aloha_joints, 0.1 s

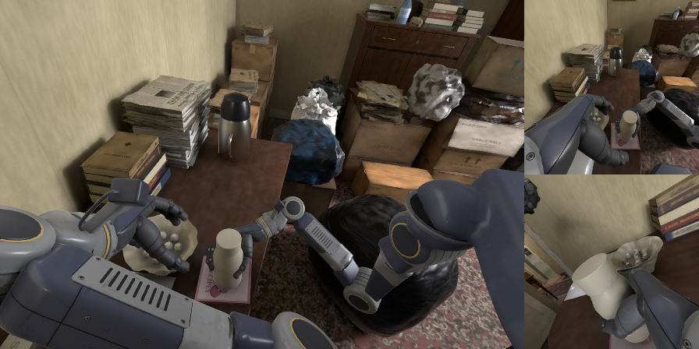R joints 66 12 -36 106 71 -79 17, 472 -201 89, 16 90 -39, 99 -17 0, 49, tips 15 15 123, 21 78 124, 4 81 124, -12 85 121, -27 87 109. L joints -29 97 48 33 0 -115 -24, 525 -101 321, -54 -25 -81, -42 91 0, 80, tips 15 1 124, 24 -94 125, 6 -94 125, -10 -40 66, -21 -39 60. Torso joints 439. Camera 394 149 676, 4 -79 -62, -99 -12 10
[-0.503, 1.694, 0.835, 0.568, 0.002, -2.015, -0.422, 0.83, 0.015, 0.001, 0.124, 0.024, -0.094, 0.125, 0.006, -0.094, 0.125, -0.010, -0.040, 0.066, -0.021, -0.039, 0.060, 1.145, 0.208, -0.628, 1.845, 1.245, -1.375, 0.290, 0.52, 0.015, 0.015, 0.123, 0.021, 0.078, 0.124, 0.004, 0.081, 0.124, -0.012, 0.085, 0.121, -0.027, 0.087, 0.109, 0.439]

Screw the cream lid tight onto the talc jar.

[-0.503, 1.695, 0.834, 0.566, 0.002, -2.014, -0.423, 0.83, 0.015, 0.000, 0.124, 0.023, -0.095, 0.125, 0.007, -0.094, 0.125, -0.010, -0.040, 0.066, -0.021, -0.039, 0.060, 1.144, 0.206, -0.629, 1.846, 1.240, -1.374, 0.290, 0.38, 0.015, 0.019, 0.123, 0.021, 0.076, 0.124, 0.004, 0.080, 0.124, -0.012, 0.084, 0.121, -0.027, 0.086, 0.109, 0.439]
